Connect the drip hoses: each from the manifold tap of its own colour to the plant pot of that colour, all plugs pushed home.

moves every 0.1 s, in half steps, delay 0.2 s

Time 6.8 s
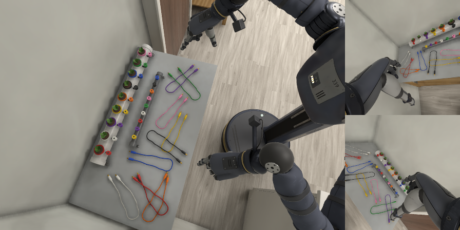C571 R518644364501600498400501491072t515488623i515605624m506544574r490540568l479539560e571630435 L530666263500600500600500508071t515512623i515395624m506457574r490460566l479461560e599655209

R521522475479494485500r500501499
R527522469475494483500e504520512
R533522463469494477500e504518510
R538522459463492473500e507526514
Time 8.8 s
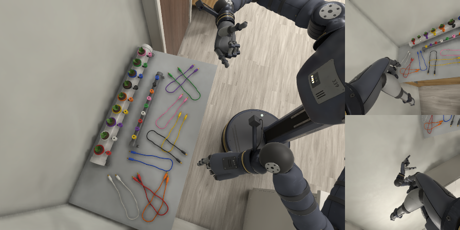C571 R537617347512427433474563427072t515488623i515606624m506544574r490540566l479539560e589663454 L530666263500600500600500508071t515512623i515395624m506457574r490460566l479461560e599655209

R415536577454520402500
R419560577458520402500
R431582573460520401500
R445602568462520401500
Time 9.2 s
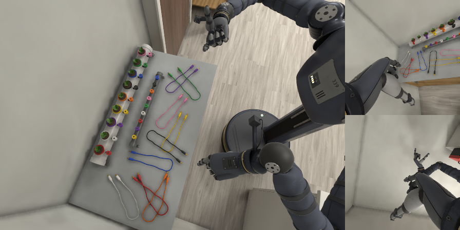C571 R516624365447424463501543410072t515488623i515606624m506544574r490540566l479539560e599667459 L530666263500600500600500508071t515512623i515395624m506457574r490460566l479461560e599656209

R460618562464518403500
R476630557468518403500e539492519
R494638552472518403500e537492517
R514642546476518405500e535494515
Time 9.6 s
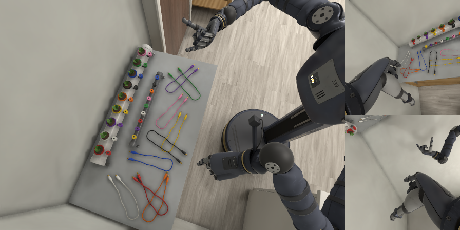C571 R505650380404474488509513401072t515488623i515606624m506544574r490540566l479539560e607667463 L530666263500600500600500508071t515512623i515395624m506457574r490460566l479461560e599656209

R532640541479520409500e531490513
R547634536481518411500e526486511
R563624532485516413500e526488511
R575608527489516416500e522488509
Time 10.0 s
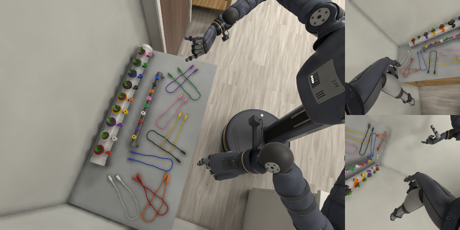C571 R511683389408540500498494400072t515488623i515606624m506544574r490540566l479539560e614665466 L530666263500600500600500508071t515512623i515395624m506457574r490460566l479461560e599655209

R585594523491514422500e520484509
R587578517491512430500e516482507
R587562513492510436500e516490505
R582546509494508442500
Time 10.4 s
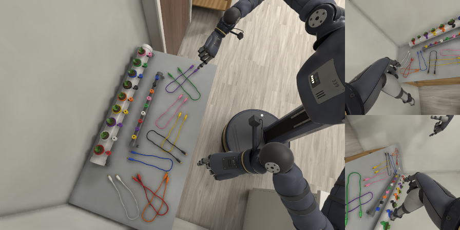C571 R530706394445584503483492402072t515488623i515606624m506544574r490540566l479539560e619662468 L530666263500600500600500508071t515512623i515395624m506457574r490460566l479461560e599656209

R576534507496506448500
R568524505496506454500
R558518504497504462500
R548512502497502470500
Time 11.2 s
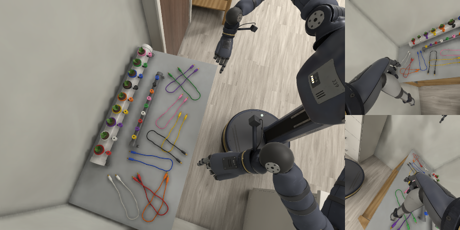C571 R557716396499600500473500404072t515488623i515606624m506544574r490540566l479539560e622657469 L530666263500600500600500508071t515512623i515395624m506457574r490460566l479461560e599656209

hold
R500500500
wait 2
L516504497500508500500t500498500i500504501
L536508493500516500500t500490501i500516501
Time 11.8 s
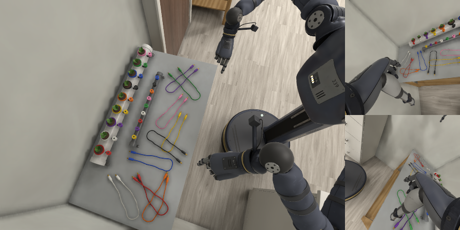C571 R558716396500600500473500404072t515488623i515606624m506544574r490540566l479539560e622657469 L530666263500600500600500508071t515512623i515395624m506457574r490460566l479461560e599656209

L554512488500526500500t500487501i500517497
L564516488500532500500t500487499i500514493
L568518487500534500500t500488493i501513483
L568518487500534500500t500487485i501511486
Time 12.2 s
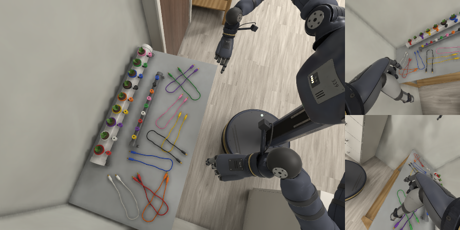C571 R558716396500600500473500404072t515488623i515606624m506544574r490540566l479539560e622657469 L538668262500600500600500494052t515501624i515412623m506457574r490460566l479461560e610656203

L568516487502534500500t500489485i501510491
L568516487502536498500t501489489i501509498
L568516487500536498500t502488495i501505500
L566516488500534500500t501491498i500505500
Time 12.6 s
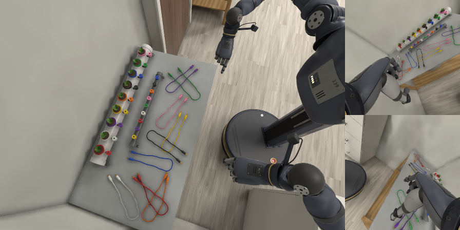C571 R558716396500600500473500404072t515488623i515606624m506544574r490540566l479539560e622657469 L553671259499600500595501469029t516485609i516426608m506457574r490460566l479461560e629653196

L556514490500528500500t500493500i500502500
L544512492502522500500t499498499i501507498m500500499r500500499l500500499
L530508495502516500500t500503500i501503500m500499500r500500501
L520506495500510498500t501499500i500502500r500500501
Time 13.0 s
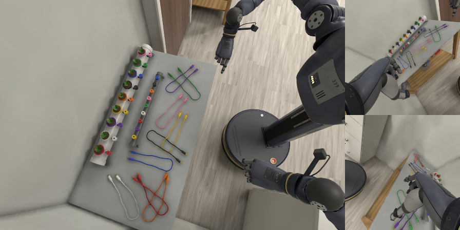C571 R558716396500600500473500404072t515488623i515606624m506544574r490540566l479539560e622657469 L566675257499600500585500448015t517474607i517432608m506457574r490460566l479461560e647645194

L510504498t501497500m500500501
L504502500500502500500i500501500
Lt501490496i502510495m500500498r500500498l500500499
Lt500499500i500499500m501500500r500500499l500500501
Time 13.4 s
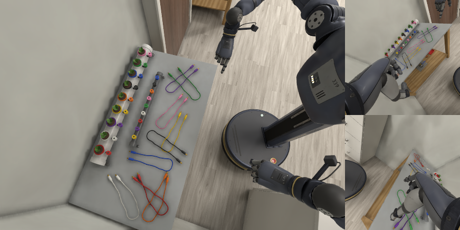C571 R558716396500600500473500404072t515488623i515606624m506544574r490540566l479539560e622657469 L569676256500600500582500442012t517473606i517435608m506456574r490460567l479461559e651642194

Li499497501m500500501l500500501
L500500498m500500501
hold
B501500501
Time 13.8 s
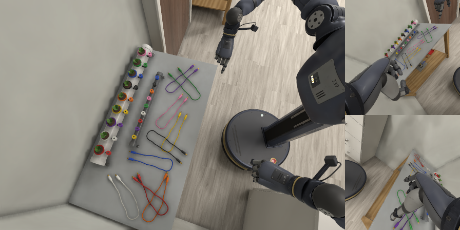C571 R558716396500600500473500404072t515488623i515606624m506544574r490540566l479539560e622657469 L569676256500600500582500442009t517470606i518435607m506457574r490460566l478461560e651642194

B507500508
B518500521
B532501538
R490502496 L490504496 B544502552
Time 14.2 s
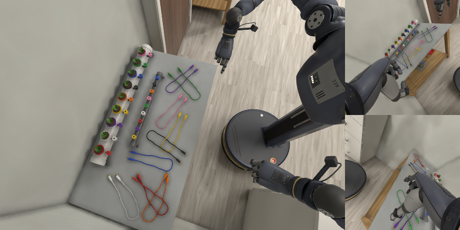C571 R556716395499600500475500403072t515488623i515606624m506544574r490540566l479539560e616657468 L570676255499600500582501443011t517471606i517434608m506457574r490460566l478461560e651642194

L490504494 B554503562
R492502494 B560504568
L500502496 B563504572
B563504571
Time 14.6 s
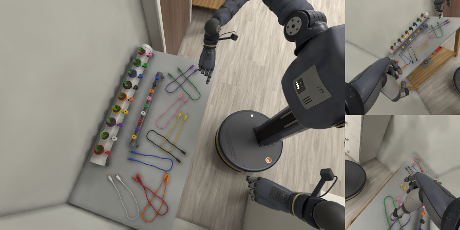C571 R527716374500600500491500400072t515488623i515606624m506544574r490540566l479539560e571657454 L563676238500600500590500457011t517471606i517434608m506457574r490460566l478461560e655642191

B560504568
B554503562
B544502550
B533502537
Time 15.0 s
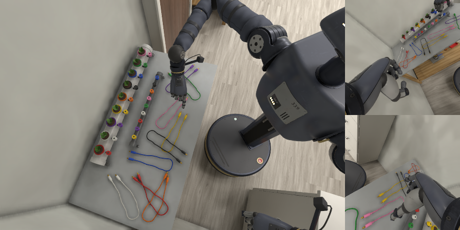C571 R495716340500600500512500401072t515488623i515606624m506544574r490540566l479539560e523658429 L559676215500600500597500477011t517471606i517434608m506457574r490460566l478461560e660641189

R508496506 L506496506500500500500 B520501523
B508501508
R506498508 L504496508
hold
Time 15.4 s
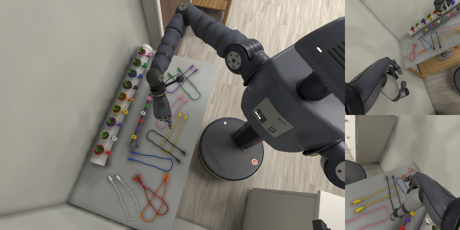C571 R483716322500600500521500402072t515488623i515606624m506544574r490540566l479539560e507657418 L559676204500600500599500487011t517471606i517434608m506457574r490460566l478461560e660642188

hold
hold
B500500500
B500500495
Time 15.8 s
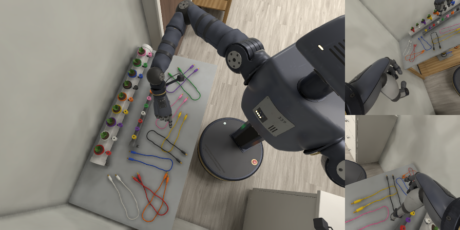C571 R484716324500600500521500402072t515488623i515606624m506544574r490540566l479539560e507657418 L559676205500600500599500487011t517471606i517434608m506457574r490460566l478461560e660642188

B500500482
B500500466
R500500504 L498500502 B500500451
L496500502 B500500440
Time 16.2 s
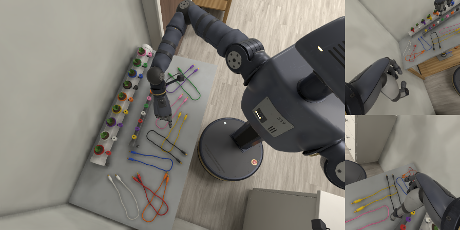C571 R484716327500600500518500402072t515488623i515606624m506544574r490540566l479539560e512657423 L556676206500600500599500483011t517471606i517434608m506457574r490460566l478461560e654642185

L496500502 B500500432
R500500502 B500500429
B500500429
B500500433
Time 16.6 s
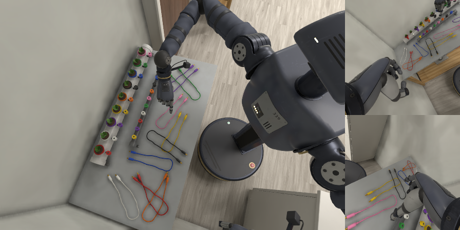C571 R488716349500600500500500400072t515488623i515606624m506544574r490540566l479539560e535656438 L536676217500600500594500466011t517471606i517434608m506457574r490460566l478461560e627642177

B500500441
B501500452
R500500498 B501500466
L502500498 B500500481
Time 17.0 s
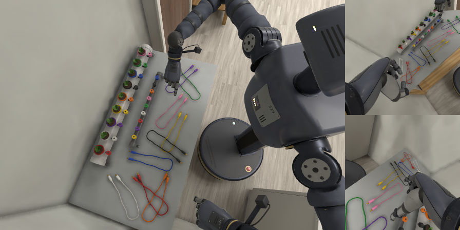C571 R497716370500600500481500402072t515488623i515606624m506544574r490540566l479539560e558656448 L519676231500600500586500449011t517471606i517434608m506457574r490460566l478461560e602642175

hold
R500498496 L504500496
hold
L500500500
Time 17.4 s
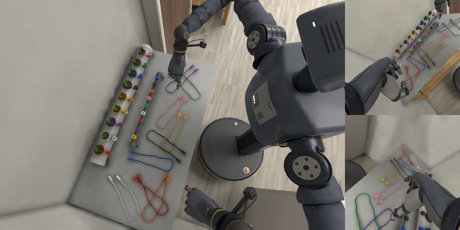C571 R500716375500600500476500403072t515488623i515606624m506544574r490540566l479539560e562656450 L515676235500600500583500444011t517471606i517434608m506457574r490460566l478461560e598642175

hold
hold
hold
hold
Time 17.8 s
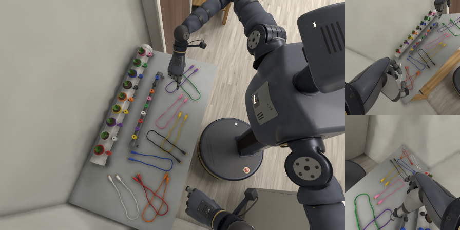C571 R499716375500600500476500403072t515488623i515606624m506544574r490540566l479539560e562657449 L515676235500600500583500444011t517471606i517434608m506457574r490460566l478461560e598642175

R499508476500502500500t500508501i500492501
R496518450500506500500t500512501i500489501
R495528422500510500500t500512501i500487501
R492532404500512500500t500510497i499487491
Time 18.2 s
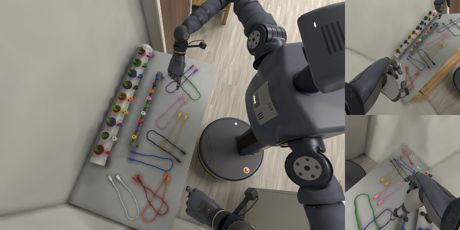C571 R499717371500600500475500403064t515492624i515600625m506544574r490540566l479539560e560663448 L515676235500600500583500444011t517471606i517434608m506457574r490460566l478461560e598642175

R492536394500512500500t500511491i500486485
R492536394500514500500t501514483i501488483
R494536396500514502500i502490490
R494536396500514502500t500511491i501490497
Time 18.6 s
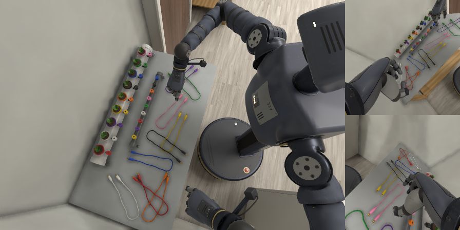C571 R498725351500600500467500406039t516508619i515581614m506544574r490540566l479539560e549684436 L515676235500600500583500444011t517471606i517434608m506457574r490460566l478461560e598642175

R494536396500514500500t500511497i501489500
R492536396500514500500t501510499i500495500
R492536396500514502500t501505500i500499500
R494536396500514502500t500503498i501494497m500500499r500500498l500500499
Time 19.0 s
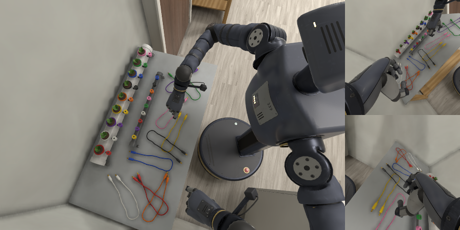C571 R496732329501600500457500410018t516522607i517568608m506543574r490540566l479539560e540700418 L515676235500600500583500444011t517471606i517434608m506457574r490460566l478461560e598642175

R494536396500514502500t499496500i500498500m500500501r500500499l500499500
R494536396500514500500t500501500m500500501
R494536396498514500500t501505499i501496499m501500500
R494538398498512502500t502516494i503486493m500500497r500500498l500501498
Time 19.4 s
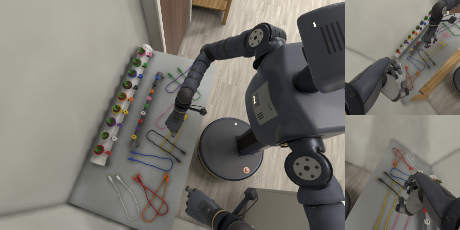C571 R495740306500600501448501415015t516525606i518565607m506543574r490540565l479539559e536711396 L515676235500600500583500444011t517471606i517434608m506457574r490460566l478461560e598642175

R494548402500512502500t500502499i500498499m500501500r500500501l500501500
R495556412500514500500t500497502i499506503m500500501r500500501
R498560436500512500500m500500502
R499558462i499504502
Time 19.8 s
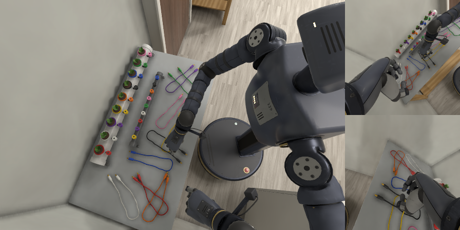C571 R494749285500600500440501420003t518533604i519559605m506544573r490540565l478539559e536716376 L515676235500600500583500444011t517471606i517434608m506457574r490460566l478461560e598642175

R499546484498502502500t500499500
R498532496498502502500
R500518502
hold
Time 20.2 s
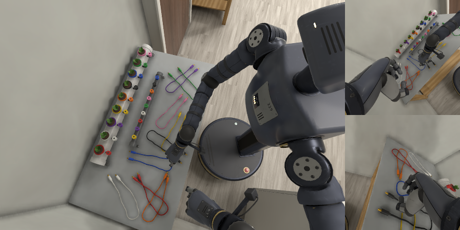C571 R493760277500600500437500423011t517529606i517565608m506543574r490540566l478540559e539718370 L515676235500600500583500444011t517471606i517434608m506457574r490460566l478461560e598642175

hold
R498500500
hold
hold
R500522498
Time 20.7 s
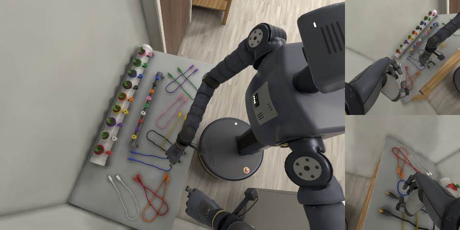C571 R493762277500600500436500423011t518529606i517565608m506543574r490540566l478540559e539718370 L515676235500600500583500444011t517471606i517434608m506457574r490460566l478461560e598642175

R498546496
R500554498
R500546500
R502538500
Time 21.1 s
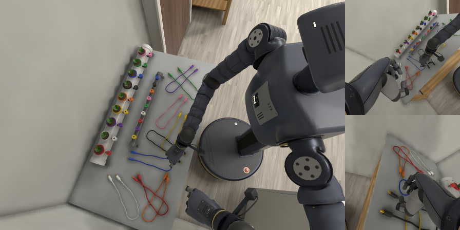C571 R493768277500600500436500423011t518529606i517565608m506543574r490540566l478540559e541719369 L515676235500600500583500444011t517471606i517434608m506457574r490460566l478461560e598642175

R502530500
R500520500
R498512500
R500506500
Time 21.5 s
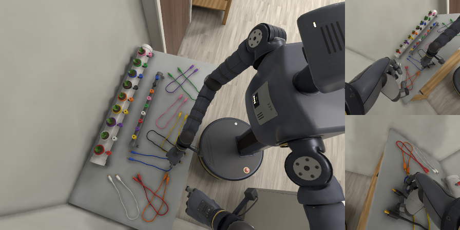C571 R493776277500600500436500423011t518529606i517565608m506543574r490540566l478540559e542720368 L515676235500600500583500444011t517471606i517434608m506457574r490460566l478461560e598642175

hold
R500500502
hold
hold
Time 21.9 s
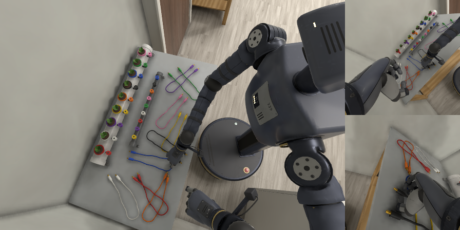C571 R493777277500600500436500423011t518529606i517565608m506543574r490540566l478540559e542720368 L515676235500600500583500444011t517471606i517434608m506457574r490460566l478461560e598642175

hold
R500502500
R500504500
R500504500
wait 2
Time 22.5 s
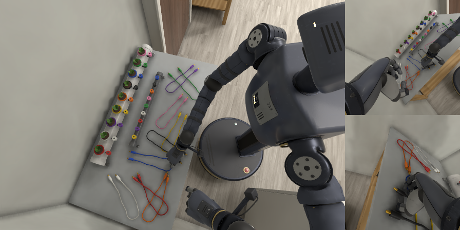C571 R493777277500600500436499423011t518529606i517565608m506543574r490540566l478540559e542720368 L515676235500600500583500444011t517471606i517434608m506457574r490460566l478461560e598642175

Ri500501500
Rt500504500i500496500
Rt500505500
R502500500
Ri501495500
Ri501495500
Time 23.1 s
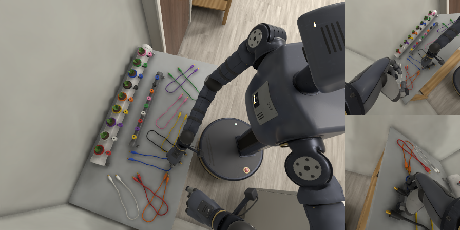C571 R493777276500600500436500423005t518533606i518562608m506543574r490540566l478540559e542720368 L515676235500600500583500444011t517471606i517434608m506457574r490460566l478461560e598642175

Rt500501500i501495500
Rt500501499i500498499
Rt501509495i501492495m500500497r500500497l501500498
Rt502516491i503486491
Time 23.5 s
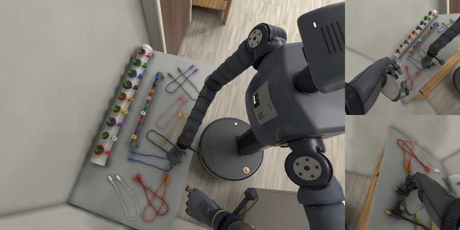C571 R493777276500600500436500423003t517533607i519559608m506543574r490540566l478540559e542720368 L515676235500600500583500444011t517471606i517434608m506457574r490460566l478461560e598642175

Rt502516490i503485490m500500497r500500497l501500497
Rt502517491i503484491m500500497r500500497
Rt502517491m500500497l500500498
Rm500500497r500500497l500500498
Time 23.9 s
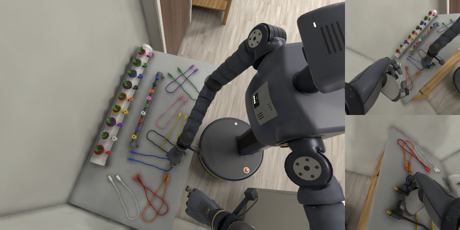C571 R493777277500600500436500423000t518535605i519557606m506543571r490540562l479540556e542720368 L515676235500600500583500444011t517471606i517434608m506457574r490460566l478461560e598642175

Rm500500497r500500497l500500498
hold
R500498500i503484490m500500497r500501497l500501498
R500490502
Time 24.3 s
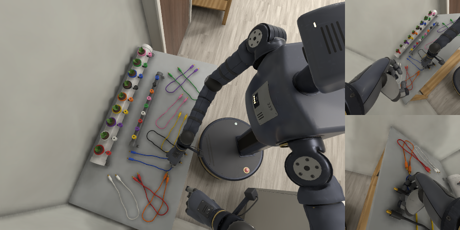C571 R493777277500600500436500423000t517535605i519557607m506544567r490540559l479540554e542720368 L515676235500600500583500444011t517471606i517434608m506457574r490460566l478461560e598642175

R498476502m500500497l500501498
R496458504500494500500
R494442506500488500500m500501498r500501499l500501499
R489424514502478500500e455474532
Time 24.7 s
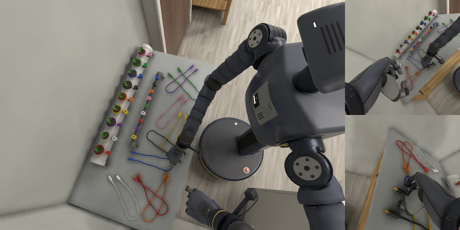C571 R492772277500600500437500422000t517535605i519557607m506544564r490541557l478541552e541719369 L515676235500600500583500444011t517471606i517434608m506457574r490460566l478461560e598642175

R481410525502472502500e441464540
R473404535502470504500m500501500r499501499
R469406539504472506500
R470406541504474506500
